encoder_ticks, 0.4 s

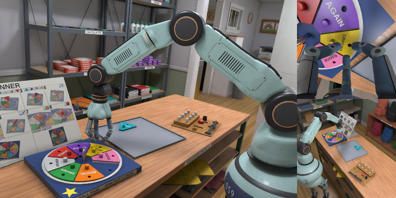R joints 31 47 77 5 52 108, 512 -304 76, 0 2 -100, -78 -63 -2, 26, tips 0 -21 146, 18 10 147, -18 10 147. Torso joints 306. Base. Camera 570 582 502, -26 -93 -27, -97 24 10
2397,2583,2927,2106,2634,3271,26,0,-21,146,18,10,147,-18,10,147,306,0,0,2048

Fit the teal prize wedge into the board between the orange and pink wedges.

2495,2592,2899,2105,2656,3001,26,0,-21,146,18,10,147,-19,10,147,306,0,0,2048
